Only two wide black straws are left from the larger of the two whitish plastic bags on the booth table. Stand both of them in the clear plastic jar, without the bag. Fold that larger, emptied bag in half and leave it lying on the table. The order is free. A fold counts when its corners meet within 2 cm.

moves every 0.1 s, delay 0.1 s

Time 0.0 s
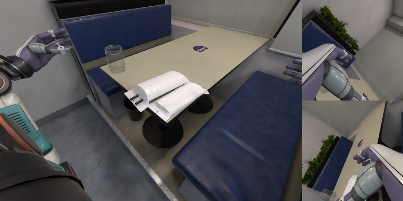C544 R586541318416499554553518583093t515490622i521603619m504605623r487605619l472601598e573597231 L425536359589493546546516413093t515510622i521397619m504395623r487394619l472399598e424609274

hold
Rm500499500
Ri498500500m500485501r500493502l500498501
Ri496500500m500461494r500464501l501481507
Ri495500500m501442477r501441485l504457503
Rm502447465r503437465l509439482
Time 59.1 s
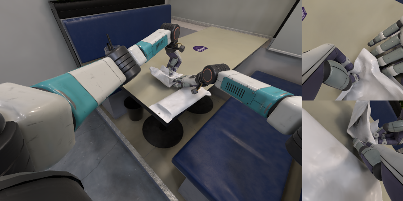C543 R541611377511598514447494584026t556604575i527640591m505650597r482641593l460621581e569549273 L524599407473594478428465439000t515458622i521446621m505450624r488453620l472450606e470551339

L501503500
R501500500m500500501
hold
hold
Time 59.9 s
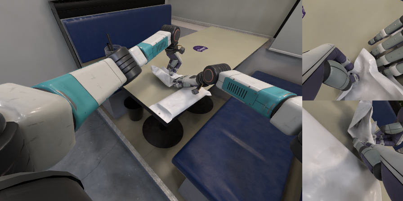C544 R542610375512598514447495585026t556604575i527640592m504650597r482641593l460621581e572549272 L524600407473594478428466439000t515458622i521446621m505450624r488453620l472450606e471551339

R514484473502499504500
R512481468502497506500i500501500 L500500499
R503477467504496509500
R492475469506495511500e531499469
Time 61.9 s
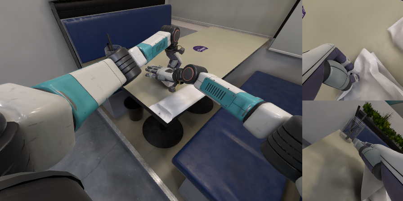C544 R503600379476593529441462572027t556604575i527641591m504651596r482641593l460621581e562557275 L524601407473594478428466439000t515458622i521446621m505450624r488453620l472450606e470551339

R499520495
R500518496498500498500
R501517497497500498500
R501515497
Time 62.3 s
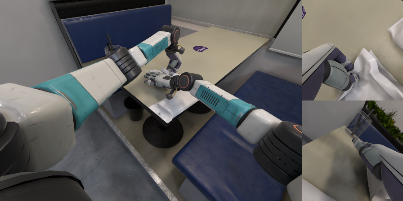C544 R501608377478594527440465572027t556604575i527641591m504651596r483642592l461622579e560560274 L524601407474594478428466439000t515458622i521446621m505450624r488453620l472450606e470551339

R501513499
R501510500499501500500l499499501 L500500500
R499508500r499499501l499499501 L499500500
R500505500l499498501
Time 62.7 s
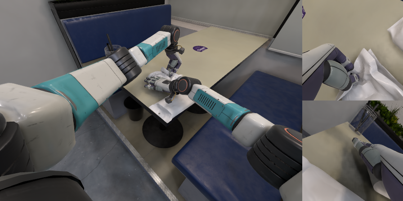C544 R502614376480594526440467573027t556604575i527641591m504651596r483642592l461621580e558563274 L524601407474594478428466439000t515458622i521446621m505450624r488453620l472450606e471551339

R500503500l499497502
Rr499498502
Rl500498502 L500500499
Rr500499502
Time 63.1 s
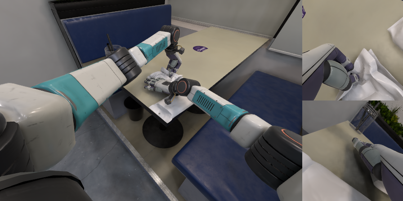C544 R502615376480594526440467573027t556604575i527641591m504651596r482641593l460619582e557563274 L524601407474594478428466439000t515458622i521446621m505450624r488453620l472450606e470551339

Rl500500501
Lt506464478m500513493
Lt504477487i500510496m499502497r499493501l498493502
Rr500501499 L500499500t501504498i500489502m499484500r499480502l497482502
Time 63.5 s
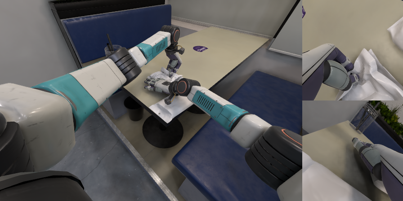C544 R502615376480595526440467573027t556604575i527641591m504651596r482641594l460619582e557563274 L524601407474594478428466439000t515458622i521446621m505450624r488452620l472449606e470552339

Rr500500499 Lt500524500i500480503m499474500r499473501l500471500
Rl500501500 Lt500531500i499474501m500472499r500475499
Lt499526501i500480500m500482499r502483497
Rl501501499 Lt500517500i500484499m500485499r502487497l502494499
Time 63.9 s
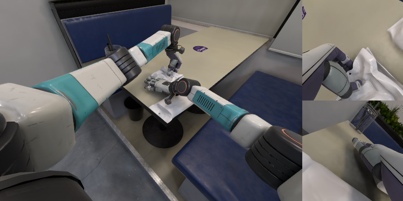C543 R502615376480595526440467573027t556604575i527641591m504651596r482641593l460620582e557563274 L524600407474594479428466439040t516480622i521427624m504425622r487423620l471421607e471551339

Rr500501500 Lt499511500i500486498m500489500r500495499l501497499
Rl501501499 Li500487498r499499500
Rl500501499 Lt499506500i500488497m501493500r499502501
Lt500493499i500493499m500501500
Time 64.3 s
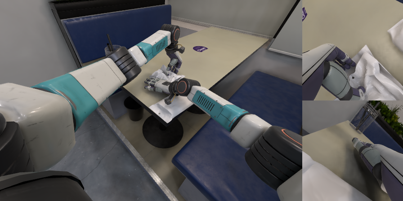C543 R502615376480595525440468573027t556604575i527641591m504651596r482642593l461621581e557563274 L524600407474594479428467439055t515489622i521420623m504418622r487419619l472418606e470551339

Rr500500499 Lt501475496i500506501m500508500r500502500l500501500
Lt503462489i500515501m500513499r500502500l500502500
Rr500501499 Lt503469490i500516499m500513498r500504500l500504501
L499504499500500500500t501485495m500511499r500505500l500505501
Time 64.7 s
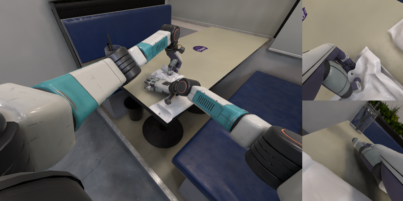C544 R502615376480595525440467573027t556604575i527641591m504651596r482642592l461621580e557563274 L524600407474594479428467439019t517462616i521428623m504427621r487421619l472420606e470551339

L500501500502500497500t499500502i500506498m500509500r500507500l500507501
L501498501504500495500t498508505i500501499m500506501r500509500l500509501
L502496502506500493500t499510505i500498500m500503501r500511500l500510500
L503496502507500491500t499509504i500497501m500501501r500509500l500509500
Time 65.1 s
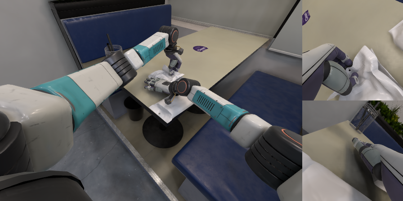C544 R502615376480595525440468573027t556604575i527641591m504651596r482643591l461621580e557563274 L525600408479596483426473438007t516458616i521436621m504437621r488430619l472428608e467554339

L503495502508500491500t499507503i500497501m500500501
L503494503508500491500t499506503i500497501
L504493505507500491500r500502500
L505491507507500491500l500501500
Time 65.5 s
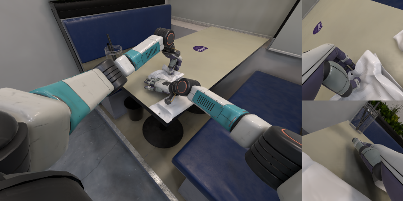C544 R502615376480595525440467573027t556604575i527641591m504651596r482643591l461621580e557563274 L527598409493600494424491436018t515467621i521432623m504437622r488437619l472436608e458560338

L505487508507500492500t500507501i500499500m500492501r500492500l500492500
L504482507506500493500t500511501i500496500m500489501r500488500l500489500
L502477505504500495500t500515500i500492500m500487500r500487500l500487499
L499472504t500517499i500490500m500489500r500488500l500488498
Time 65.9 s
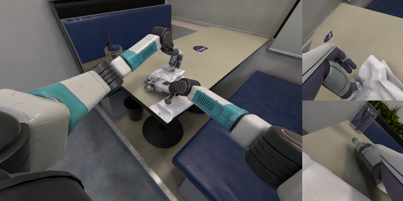C544 R502615376480595525440467573027t556604575i527641591m504651596r482643591l460621580e557563274 L529592413504600503424505436032t515476622i521429623m504429623r487429619l472428608e455562337

L494470501501500499500t500509500
L490472498t500502500m500496500e489489504
L488479497e488492503
R499499499 L490486496e490495502
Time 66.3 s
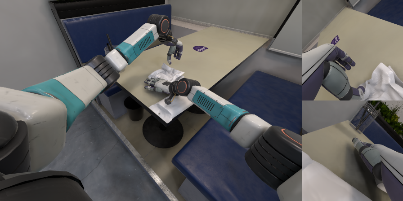C544 R502615376480595525440467573027t556604575i527641591m504651596r482643591l460621580e557563274 L526579413506600505424508436051t515486622i521420623m504420623r487420619l472418606e451557339

R501500500 L495494497
L500498499
L501499500
R501499499
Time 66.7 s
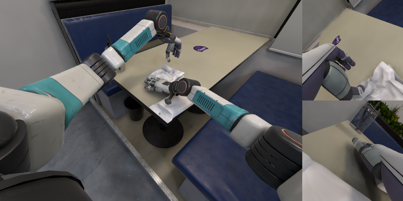C544 R502615376480595525440467573027t556604575i527641591m504651596r482643591l460621580e557563274 L524578413506600505423507436050t515485622i521420623m504420623r487420619l472418606e449556339

hold
L500500499
R499500500
R498500500 L499500500t504498501i501496500m500499500
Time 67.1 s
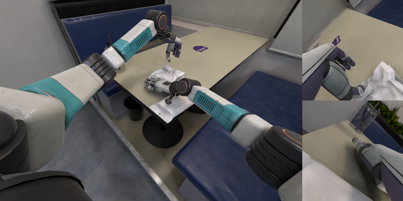C544 R502615376480595525440468573027t556604575i527641591m504651596r482643591l460621580e558563273 L525578413506600505424507436050t515485622i521420623m504420623r487420619l472418606e449556340

Lt527485500i501483498m500489501r500495500
L499499500t548462489i504459486m500466498r499483499l497492498
Lt550442471i504452478m500446487r497456488l494483494
Lt525431457i504460475m501444476r496452482l490468481
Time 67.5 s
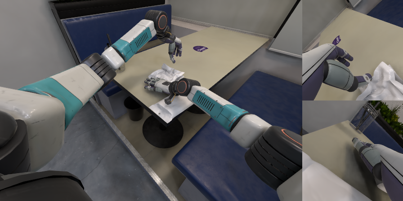C544 R502615376480595525440468573027t556604575i527641591m504651596r482643591l460621580e557563274 L524578413506600505424507436053t551464620i523393617m504400624r487410619l471414605e449556340

Lt494442460i503479483m501463477r496462480l491471479
Lm501483485r498482487
Lt491487491i501495494m500494493r499491491
Lt494496498m500497496r499493492l499496496
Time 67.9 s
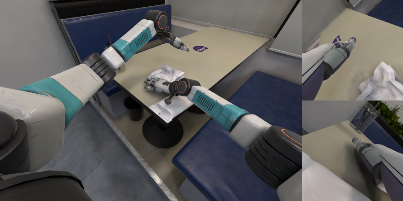C544 R502615376480595525440468573027t556604575i527641591m504651596r482643591l460621580e557563274 L524578413506600505424507436025t558398575i527363595m505352599r483364598l461382584e449556339

L496501497i500497497
R500499499 L490504493t496498499m500499499r500497497
L480509490t500499499
L470515486t499499499l500499499
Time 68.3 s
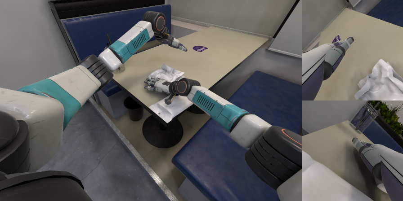C543 R502615376480595525440467573027t556604575i527641591m504651596r482643591l460621580e557563274 L521579411506600505424507436027t557397575i527360592m505350597r482359593l460380581e447557339

L464518483500499500500
R499499499 L464519481
L470522484
L478525489500500499500
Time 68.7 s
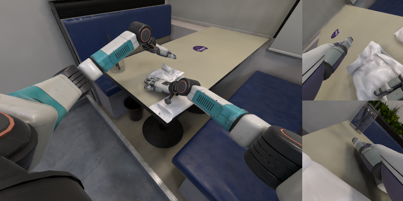C544 R502615376480595525440468573027t556604575i527641591m504651596r482643591l460621580e557563274 L505589403506600505424508435026t556396574i527360592m505350597r483359593l460379580e426564332

R501500499 L489524494
L498521500501500499500
L503518504
L506517505
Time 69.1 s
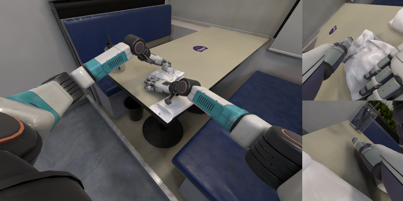C544 R502615376480595525440467573027t556604575i527641591m504651596r482643591l460621580e557563274 L503598403507600507424510435026t556396574i527360592m505350597r483359593l460379580e422567329

R500499500 L506515505500500499500
L506514504
L504513503
L504513502
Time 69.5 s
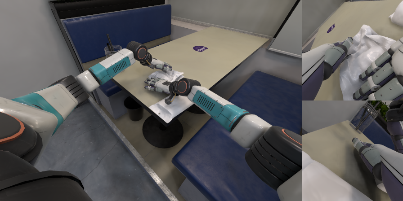C544 R502615376480595525440468573027t556604575i527641591m504651596r482643591l460621580e557563274 L505604405508599506424510435026t556396574i527360592m505350597r483359593l460379580e425569329

L503512502
L502511502
L502510502
L502507501
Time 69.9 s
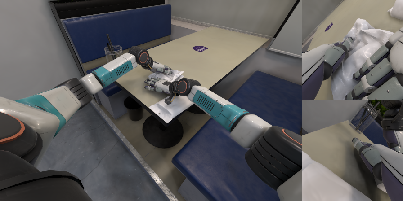C544 R502615376480595525440467573027t556604575i527641591m504651596r482643591l460621580e557563274 L506610406508599506424510435026t556396574i527360592m505350597r483359593l460379580e428572329

L501503500
L500501500
hold
R500500500 L500499500
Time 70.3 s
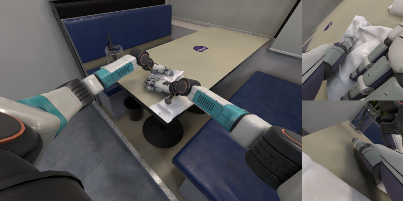C543 R502615376480595525440467573027t556604575i527641591m504651596r482643591l460621580e557563274 L507611406508599506425510435026t556396574i527360592m505350597r483359593l460379580e429572329

R501500500 L501499500
R501499500
hold
hold
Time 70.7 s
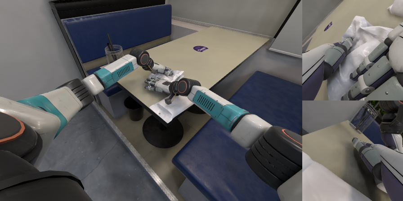C544 R502615376480595525440468573027t556604575i527641591m504651596r482643591l460621580e557563274 L507611406508599506424510435026t556396574i527360592m505350597r483359593l460379580e429572329

R499500499
hold
R500497497
R502493495e511494499
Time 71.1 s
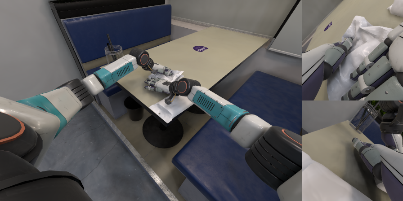C544 R502615376480595525440468573027t556604575i527641591m504651596r482643591l460621580e557563274 L507611406508599506424510435026t556396574i527360592m505350597r483359593l460379580e428572329

R506489491e519490497
R510486487499500499500
R518483484497500498500
R524483482495499497500
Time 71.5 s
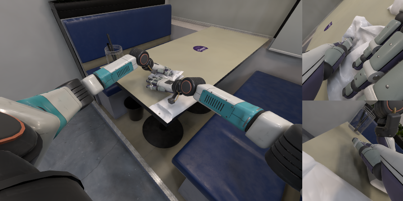C544 R505610372481595524440469574027t556604575i527641591m504651596r482643591l460621580e565560272 L506611406508599506425510435026t556396574i527360592m505350597r483359593l460379580e428572329

R529484481494499496500
R530484482493500495500
R529486487492500493500
R525489492491500492500e508478501 L501500500501500500500
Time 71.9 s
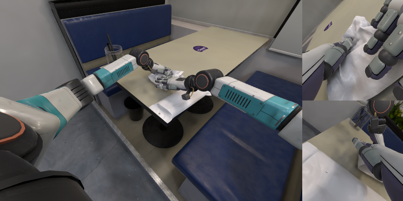C544 R518603363487598515438480576027t556604575i527641591m504651596r482643591l460621580e577553268 L506611406508599506425510435026t556396574i527360592m505350597r483359593l460379580e428572329

R520494496491500493500 L501501500502500499500
R515498498492500494500 L500503500503500497500
R508505498495500496500 L500505500504500495500
R503511499498500498500 L501507501505500494500
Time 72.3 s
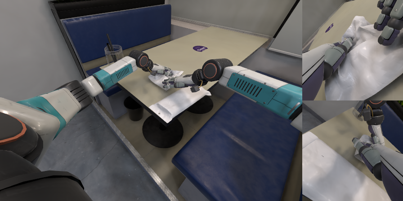C543 R527602361497600503437496577027t556604575i527641591m504651596r482643591l460621580e578546269 L507612407512599511425516436026t556396574i527360592m505350597r483359593l460379580e427574328

R501514500499500499500 L503508502506500493500
R500513500499500499500 L502507502506500493500t499500500
R499511500 L500506501505500495500
R499509500m501498502 L500506501503500496500
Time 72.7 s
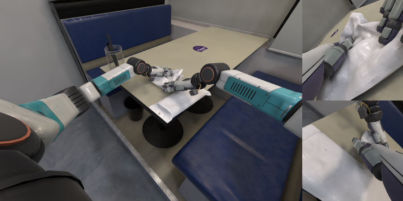C543 R527607361498600502437497577028t556604575i527641591m503652594r482643591l460621580e577548269 L508615408521596518427528437026t556396574i527360592m505350597r483359593l460379580e425577325

Rm502498502 L501504500502500498500t499499501
R500502499m503497503r500499501
R500501499i499499501m503496504
Rr501498502
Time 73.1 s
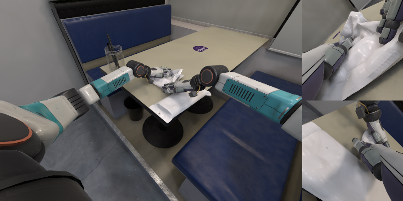C544 R527608361498600502437497577027t556604575i527641591m503650596r482643591l460621580e576549269 L508616408524595521428531438026t556396574i527360592m505350597r483359593l460379580e424578324

Ri499498502r501497502
Ri499497502m503497503 Lt498499501
Rm503497504
Rr500498503
R500499499r500497503
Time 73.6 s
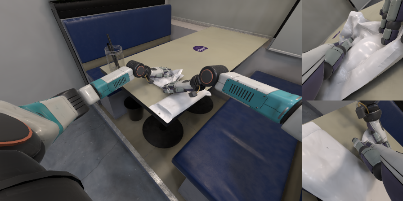C544 R527608361498600502437498578025t556604575i527639593m504649597r483640593l460621580e576549269 L508616408524595521428531438026t556396574i527360592m505350597r483359593l460379580e424578324

R500494499i499500501m504498502 Lt497499501i501500499
R502486500m504499502r499499502 Li501500500
R504475504502501501500i500501500 Li501500500
R507467509503504502500i500501499m500501499r499501500e506483500 Li499500500
